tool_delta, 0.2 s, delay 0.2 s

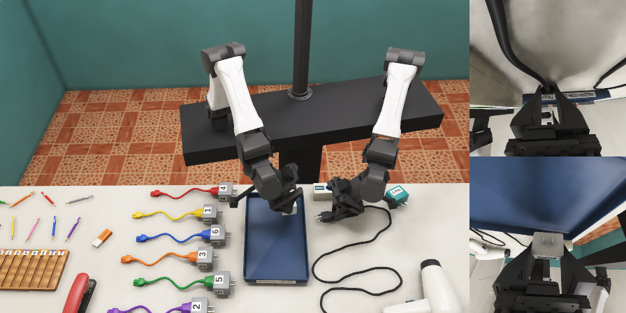R 71 965 699, 64 77 4, -6 0 100, 50. L 214 1013 688, -68 73 -6, 9 0 -100, 26. Camera 1028, -6 73 68, 100 8 0

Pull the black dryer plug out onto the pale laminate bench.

R500500500500500500490 L501500501500500500524
